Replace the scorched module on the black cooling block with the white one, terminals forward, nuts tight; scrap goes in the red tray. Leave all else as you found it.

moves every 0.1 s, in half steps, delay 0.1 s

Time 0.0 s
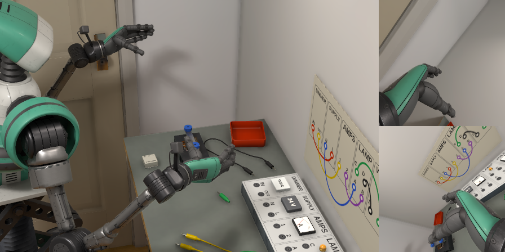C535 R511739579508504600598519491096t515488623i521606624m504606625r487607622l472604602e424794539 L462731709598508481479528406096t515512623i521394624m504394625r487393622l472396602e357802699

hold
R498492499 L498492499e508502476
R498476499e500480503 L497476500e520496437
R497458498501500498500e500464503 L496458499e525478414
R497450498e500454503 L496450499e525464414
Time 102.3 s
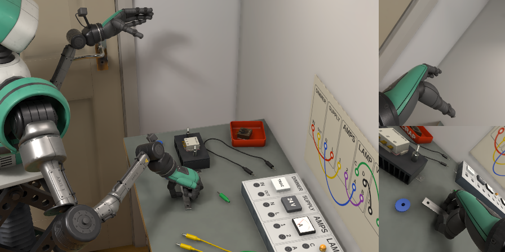C535 R495807605500600500598500520006t518531606i518561608m506543571r490540563l479539557e431762524 L462716709598508480479528406096t515512623i521394624m504394625r487393622l472396602e366788668

Rm500500497r500500497
hold
Rm500500497r500501497l500500498
R500498500
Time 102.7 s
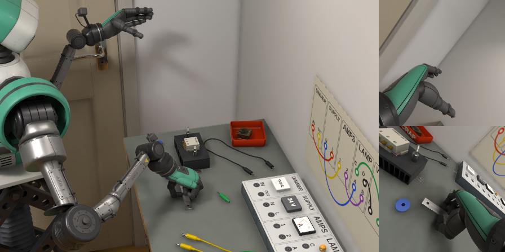C535 R495806605500600500598500520006t518532606i519561608m506543567r490540560l479539554e431762524 L462716709598508480479528406096t515512623i521394624m504394625r487393622l472396602e366788668

R500476500m500500497r500501498l500501498
R502444501
R500416503
R500398503500498500500m500501499r500501499l500501499
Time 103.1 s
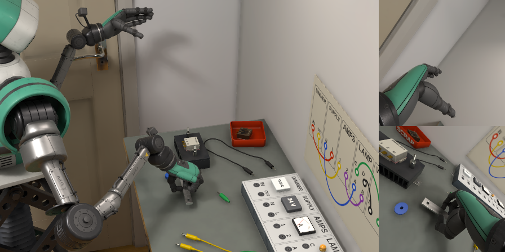C535 R495799606500600500598500520006t518532606i519561608m506543564r490541557l479540552e433760524 L462716709598508480479528406096t515512623i521394624m504394625r487393622l472396602e366788668

R502408527
R504432561
R508464589500498500500r499501499l500501499
R510486606
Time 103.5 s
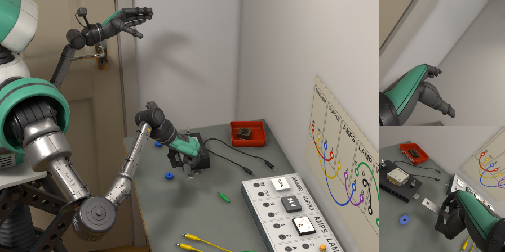C535 R496782614500600500598500521006t518532606i519561608m506544563r490542556l478541551e442759530 L462716709598508481479528406096t515512623i521394624m504394625r487393622l472396602e366788668

R508496612500498500500
R507498613
R507498610500498497500
R506498608500496497500
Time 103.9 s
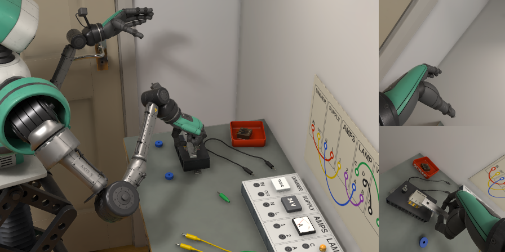C535 R498781638499600500598501522006t518532606i519561608m506544563r490543556l478542551e452766553 L462716709598508481479528406096t515512623i521394624m504394625r487393622l472396602e366788668

R506508585
R503520555
R502520527
hold
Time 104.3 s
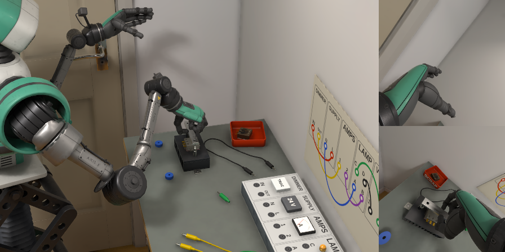C535 R499784654500600499597500524006t518532606i519561608m506544563r490543556l478542551e455768571 L462716709598508481479527406096t515512623i521394624m504394625r487393622l472396602e366788668

hold
hold
R500500500
R501502498
R501502496
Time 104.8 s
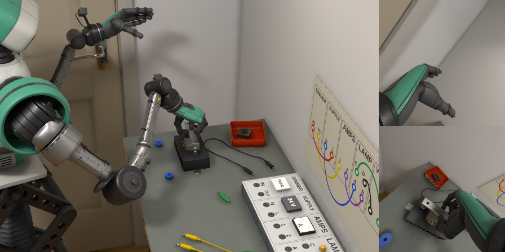C535 R499784654500600500597500523006t518532606i519561608m506544563r490543556l478542551e455768571 L462716709598508480479528406096t515512623i521394624m504394625r487393622l472396602e366788668

R501504496500502500500
R500506497
R500510500e502498494
R500510500
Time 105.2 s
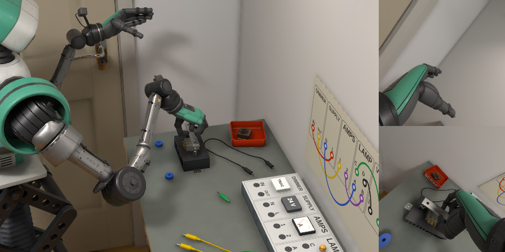C535 R499785653500600500597500523006t518532606i519561608m506544563r490543556l478542551e454769571 L462716709598508480479528406096t515512623i521394624m504394625r487393622l472396602e366788668

R500508500
R500508500
R500510500
R498510499
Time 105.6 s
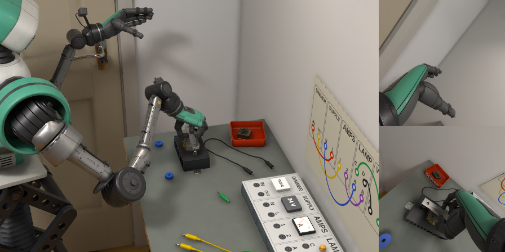C535 R499788654500600500597500523006t518532606i519561608m506544563r490543556l478542551e455768570 L462716709598508480479528406096t515512623i521394624m504394625r487393622l472396602e366788668

R498508499
R500508500
R500510500
R500512500
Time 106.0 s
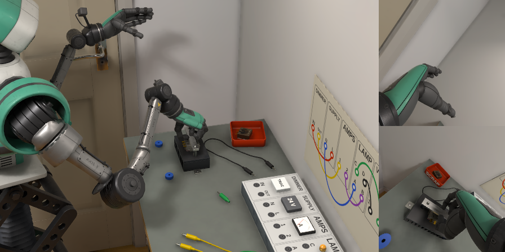C535 R499789654500600500597500523006t518532606i519561608m506544563r490543556l478542551e454769569 L462716709598508480479528406096t515512623i521394624m504394625r487393622l472396602e366788668

R500512500
R500510500
hold
R500498500
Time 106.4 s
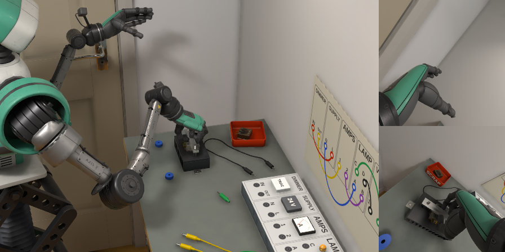C535 R499791654500600500597500523006t518532606i519561608m506544563r490543556l478542551e453770569 L462716709598508480479528406096t515512623i521394624m504394625r487393622l472396602e366788668

hold
R500500500
hold
hold
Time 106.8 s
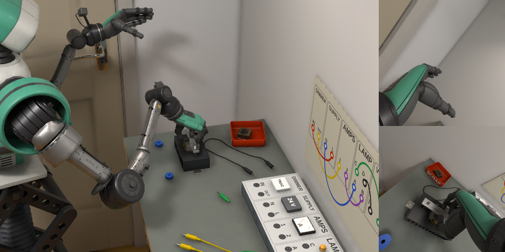C535 R499791654500600500597500523006t518532606i519561608m506544563r490543556l478542551e454770569 L462716709598508480479527406096t515512623i521394624m504394625r487393622l472396602e366788668

hold
Rt500504498i500494497
Rt501500500i500499500
Rt500499500i500501500
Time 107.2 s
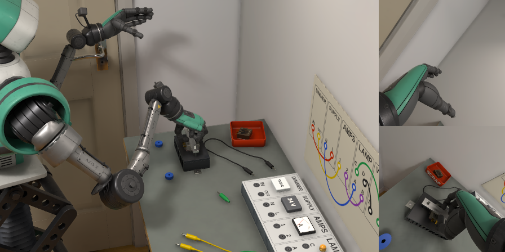C535 R499791654500600500597500523006t518532606i518561608m506544563r490543556l478542551e453770569 L462716709598508480479528406096t515512623i521394624m504394625r487393622l472396602e366788668

Rt500498500i500502500
Rt500497501i500502500
Rt500497500i500503500
Rt499493501i499508500m500499504r500500503l500499503
Rt499496500i498509500m500500506r500499504
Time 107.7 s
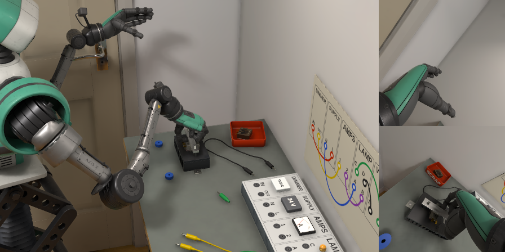C535 R499791654500600500597500523011t518528607i518563608m506544563r490543556l478542551e454770569 L462716709598508480479528406096t515512623i521394624m504394625r487393622l472396602e366788668

Ri498507500m500500506r500498507l501498506
Rt500500499i499504500m500500506l500500503
R500498500m500499505r500500503l500500503
R500494500i500499500r500500502
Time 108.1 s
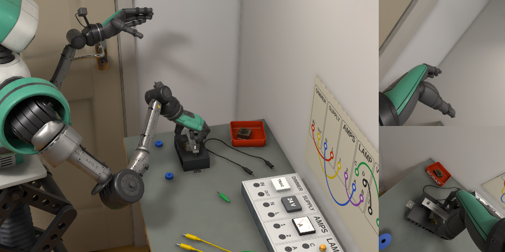C535 R499791654500600500597500523019t517524607i517572608m506544570r490541563l478540556e453770569 L462716709598508480479528406096t515512623i521394624m504394625r487393622l472396602e366788668

R500488500i500497500m500500502r500500502
R500482500r500500502l501500501
R500472500i500498500r500500502
R499458502
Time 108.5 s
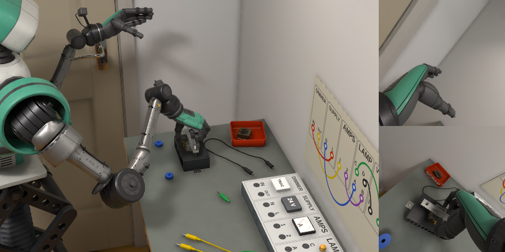C535 R499789654500600500597500523018t517524606i517570608m506543574r490541565l478540558e454769570 L462716709598508480479528406096t515512623i521394624m504394625r487393622l472396602e366788668

R499450502l500499501
R500452500
R500466500
R500484500l501500501
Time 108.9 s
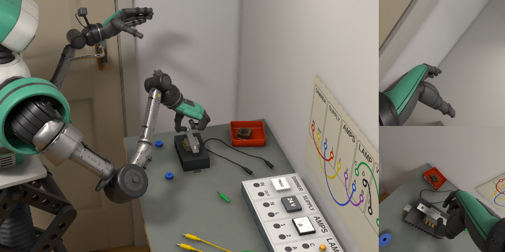C535 R499780654500600500597500523017t517524606i517570608m506543574r490541566l478539559e456767572 L462716709598508480479528406096t515512623i521394624m504394625r487393622l472396602e366788668

hold
hold
Rt500499501i500501502
Rt501494509i500508511m499501512
Rt502481517i501522517m498509532
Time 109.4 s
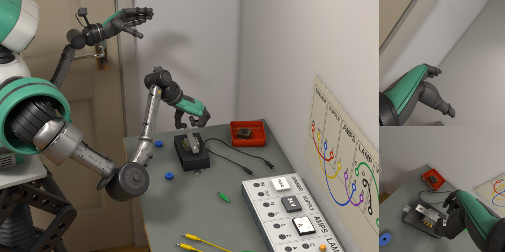C535 R499778654500600500597500523017t517524606i517570608m506543574r490541566l479539560e457766573 L462716709598508480479528406096t515512623i521394624m504394625r487393622l472396602e366788668

Rt499471515i504530513m499538546
Rt499473507i506521505m501559535
Rt497483500i506509500m502544516
Ri503504499m502527502
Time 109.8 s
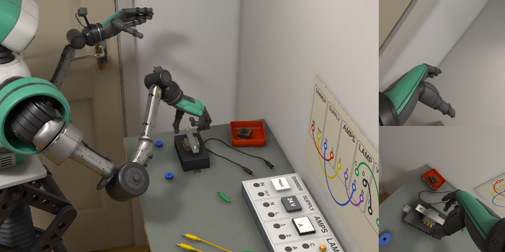C535 R499778654500600500597500523080t517495625i520601626m505579624r490541566l479539560e457766573 L462716709598508480479528406096t515512623i521394624m504394625r487393622l472396602e366788668

hold
hold
R481498508500484500500t499505501i500494501m500493500
R463498519502468501500t500511501i500488501m500489500
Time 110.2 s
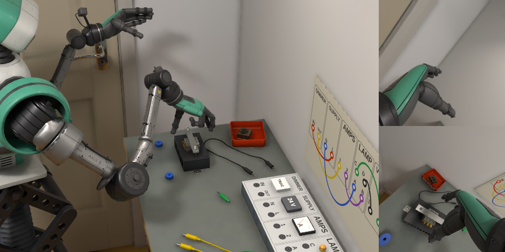C535 R499778654500600500597500523096t515488623i523605625m507606626r490541566l479539560e457766573 L462716709598508480479528406096t515512623i521394624m504394625r487393622l472396602e366788668

R455500523502462501500t500513501i500488501m500489500
R453500522500462500500t500512500i500490500m500489500
R456500522500462500500t500511500i500490500m500489500
R455500523500462500500t500512500i500491500m500489500
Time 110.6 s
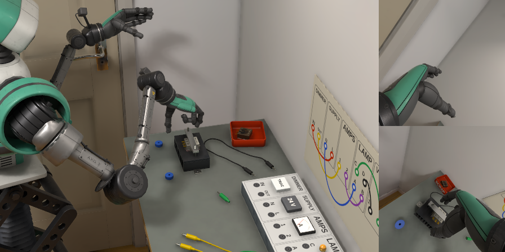C535 R490778658500600500588500547074t515503625i523591626m506592626r490541566l479539560e456767571 L462716709598508480479528406096t515512623i521394624m504394625r487393622l472396602e366788668

R455500523500462503500t500512500i500491500m500488500
R455500523500462503500t500510500i500490500m500493500e504496495
R455500523502462501500t500509499i500495499m500494498r500500499l500500499
R457504523500462500500t500498500i500498500m500497500l500499500
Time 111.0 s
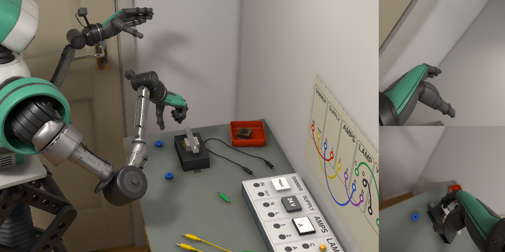C535 R481778663500600500572500570046t515517625i523578626m506578626r490541566l479539560e456767570 L462716709598508480479528406096t515512623i521394624m504394625r487393622l472396602e366788668

R463524519500468500500t500501500i500497500m500498500
R468544516502476501500t501516496i500489498m500492498r500500498l500500499
R481556508t500501500i500499500m500499500r500500501l500501500
R493552502500496500500r500500501
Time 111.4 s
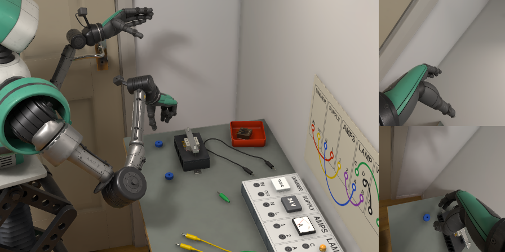C535 R472783668500600500553500585034t515523624i523571625m506573625r490541565l479539559e455768569 L462716709598508480479528406096t515512623i521394624m504394625r487393622l472396602e366788668

R498532499l500500501
hold
R500502500
hold
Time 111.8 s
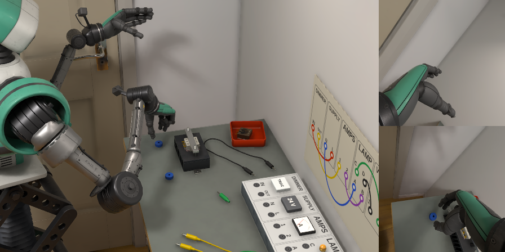C535 R471790668500600500552500586040t515520624i523574626m506574625r490541566l478539560e452770567 L462716709598508480479528406096t515512623i521394624m504394625r487393622l472396602e366788668

R500504500t500502500i500498500m500499500
R501524498i500499500
R503546500t500501500
R501552498
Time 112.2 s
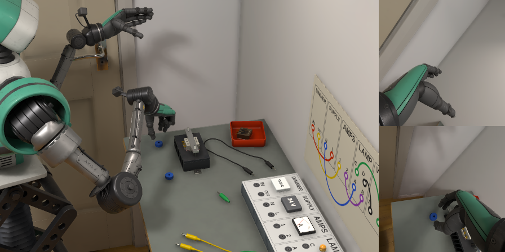C535 R472792668500600500552500586038t515521624i523573626m506573625r490541566l478539560e452771566 L462716709598508480479528406096t515512623i521394624m504394625r487393622l472396602e366788668

R498544499
R500526500
hold
hold
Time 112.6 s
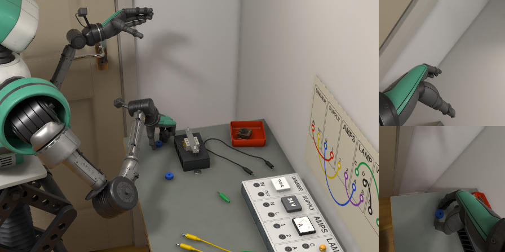C535 R472801668500600500552500586037t515521624i523573626m506573625r490541566l478539560e449773565 L462716709598508480479528406096t515512623i521394624m504394625r487393622l472396602e366788668

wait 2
Rt500503500i500496500m500497500
Rt500508500i500490500m500492500
Rt500503500i500498500m500497500
Rt500506499i500497499m500497499r500500499l501500499
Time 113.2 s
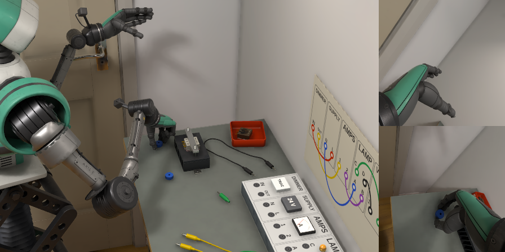C535 R472801668500600500552500586027t515526624i523567626m506568625r490541566l478539560e449773565 L462716709598508480479528406096t515512623i521394624m504394625r487393622l472396602e366788668

Rt500501500i500496500m500498500r500499500l501500500
Rt500504500m500495500
Ri500496500
Rt500502500m500499500
Rt500504499i500497499m500499499r500501499l500500499
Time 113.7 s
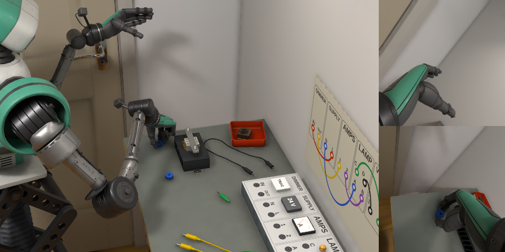C535 R472801668500600500552500586020t515529624i523563626m506564625r490540566l479539560e449773565 L462716709598508480479528406096t515512623i521394624m504394625r487393622l472396602e366788668

Rt500505499i500496499r500500497l500500497
Rt500504499m500498499
Rr500500497l500500497
Rt501505499r500500497l500501498
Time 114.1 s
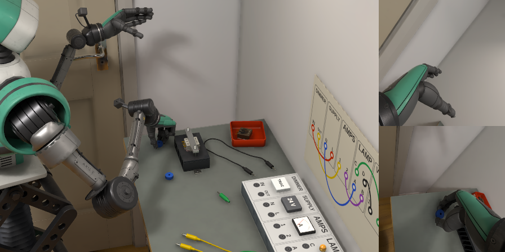C535 R472801668500600500552500586018t515529624i524562626m506564625r490540564l479539557e449773565 L462716709598508480479528406096t515512623i521394624m504394625r487393622l472396602e366788668

Rt501506499i499496499m500498500l500501498
Rr500501498l500501498
R500494500t501506498m500497499r500501498
R500468500t501507498
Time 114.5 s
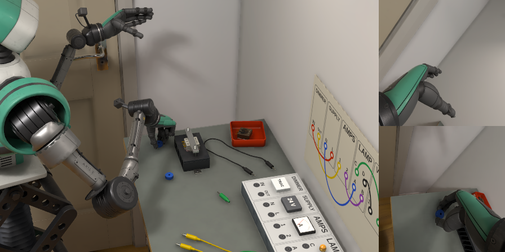C535 R472801668500600500552500586018t515530624i524562626m507564625r490540561l478540554e449773565 L462716709598508480479528406096t515512623i521394624m504394625r487393622l472396602e366788668

R500440500r500501498l500500499
R502414501i499495499
R512404501
R542422497r500501499
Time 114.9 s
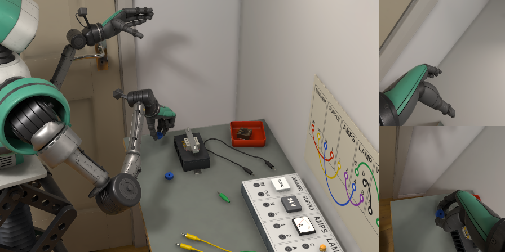C535 R472790668500600500552499586018t515530624i524562626m507563625r490541558l478541553e452771567 L462716709598508480479528406096t515512623i521394624m504394625r487393622l472396602e366788668

R576446492t502508498m499497499l501501499
R594466491r500501499
R593482493l500501499
R568506494r499501499
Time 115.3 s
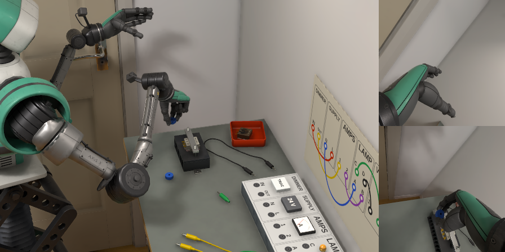C535 R486777667500600500552500586017t515530624i523561626m506563625r490542558l479541552e458764570 L462716709598508480479528406096t515512623i521394624m504394625r487393622l472396602e366788668

R538522496
R514520498
hold
hold
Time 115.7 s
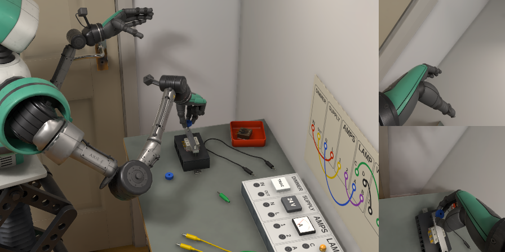C535 R496780666500600500551500586017t516530624i523562626m506563625r489543557l478542552e459763571 L462716709598508480479528406096t515512623i521394624m504394625r487393622l472396602e366788668

hold
R500500500500502500500
hold
R498504499
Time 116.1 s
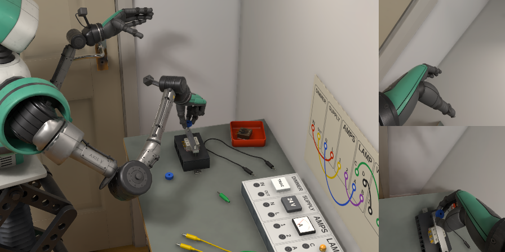C535 R496780666500600500552500585017t516530624i523562626m506563625r489543557l478542552e459763570 L462716709598508480479528406096t515512623i521394624m504394625r487393622l472396602e366788668

R498506499
R500506500
R500506500
R499508502
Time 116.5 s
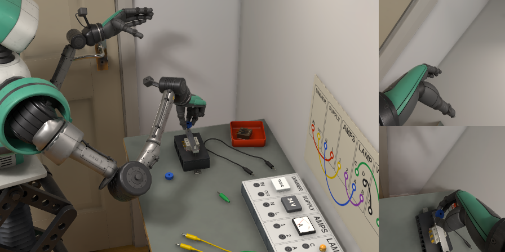C535 R496781666500600500552500585017t516530624i523562626m506563625r489543557l478542552e459764570 L462716709598508480479528406096t515512623i521394624m504394625r487393622l472396602e366788668

R500508500
R498506499
R498506499t500508498i499494498r500500499l500500499
R500508500
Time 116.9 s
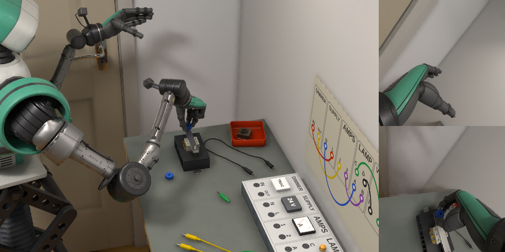C535 R496783666500600500552500585017t516530624i523562626m506563625r489543557l478542552e458764570 L462716709598508480479528406096t515512623i521394624m504394625r487393622l472396602e366788668

R500508500
R498506499
hold
R500500500
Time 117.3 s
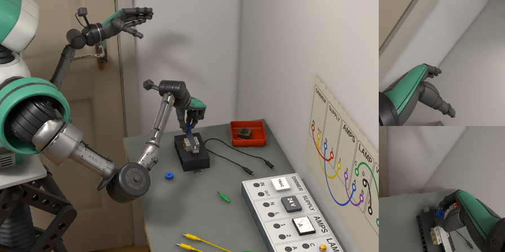C535 R496784666500600501552499585017t515530624i523561626m506563625r490543556l478542551e458764570 L462716709598508480479528406096t515512623i521394624m504394625r487393622l472396602e366788668

hold
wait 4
R501498498t501505499i500497499m500498500
R501498496t500501500i500499500m500499500
R497498488t500499500i500501500m500501500
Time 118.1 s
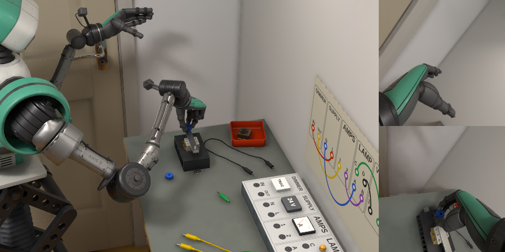C535 R496783666500600500552500585018t515530624i524561626m506563625r490543556l478542551e458764570 L462716709598508480479528406096t515512623i521394624m504394625r487393622l472396602e366788668

R494500481t500498500i499501500m500501500
R506500472499500502500t500497500i499500499m500501499
R523502473i499498499
R533502500t500499500i499493498
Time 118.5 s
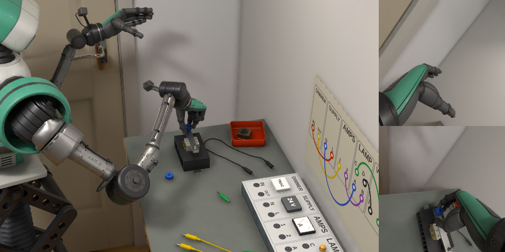C535 R496783663500600500552500585027t515528624i525573627m506567625r490543556l478542551e458764567 L462716709598508480479527406096t515512623i521394624m504394625r487393622l472396602e366788668

R528502529i498489498m500499500
R502500537i499495499
R475498529i500502500m500500501r500499502l500499501
R463498525i501504500m500501500r500498506l501498505
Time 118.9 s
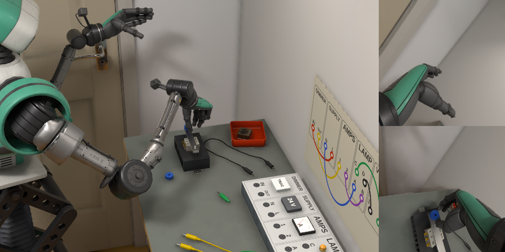C535 R500784667499600499552501585024t512526624i523563625m506566625r490543556l478542551e459763572 L462716709598508480479528406096t515512623i521394624m504394625r487393622l472396602e366788668

R457498523
R458498499t508508500
R470500470t505507499
R498500463t501502500r500500502l500500502
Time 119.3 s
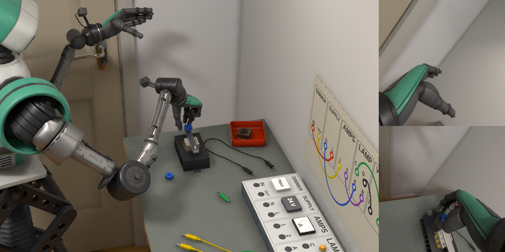C535 R492783668500600500552500585025t516527624i524567625m506567625r490541562l478540556e458765572 L462716709598508480479527406096t515512623i521394624m504394625r487393622l472396602e366788668

R525500471t499499500
R540502470m500494499r500500502
R538502473m500490498
R537502501m500492498
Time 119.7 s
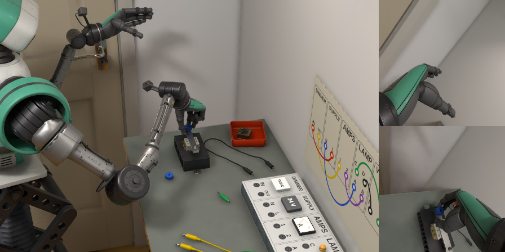C535 R496783663500600500552500586029t516527624i525573626m506569626r490541564l478540558e458765567 L462716709598508481479527406096t515512623i521394624m504394625r487393622l472396602e366788668

R531504529i498492499m500499500
R502500537l501499501
R475498529i500499500m500502501r500499501l501500501
R463498525i500501500l501500501
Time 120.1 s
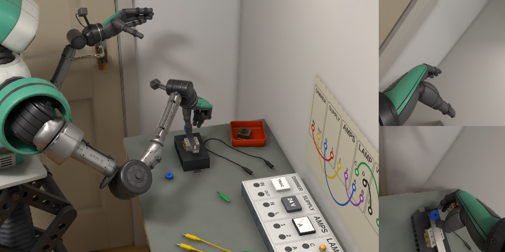C535 R500784667499600500552501585026t513525624i523566625m506566625r490541564l478539558e459763572 L462716709598508480479528406096t515512623i521394624m504394625r487393622l472396602e366788668

R460500523m500501500
R461500498t506508499i500501500
R470500470t505508499
R496500462t501502500r500500501
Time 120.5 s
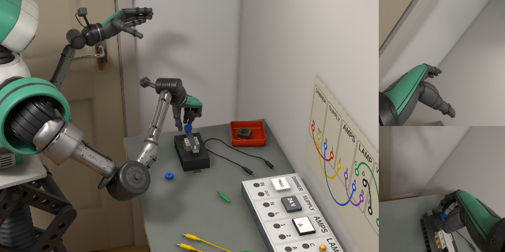C535 R492784668500600500552500585026t515526624i523567625m506567625r490540565l479539559e458765573 L462716709598508480479527406096t515512623i521394624m504394625r487393622l472396602e366788668

R525498471l500500501
R539500472t499499500
R539502475t499499500m499490497
R538502499i500495499m499492497
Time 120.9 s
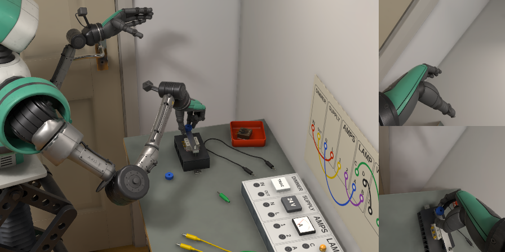C535 R496783663500600500552500586029t516527624i524573626m507570626r490540566l479539560e458765567 L462716709598508481479527406096t515512623i521394624m504394625r487393622l472396602e366788668

R531502529i499492499m499498500
R502500537m500501501
R475500529i500499500m500502501
R463498525i500501500
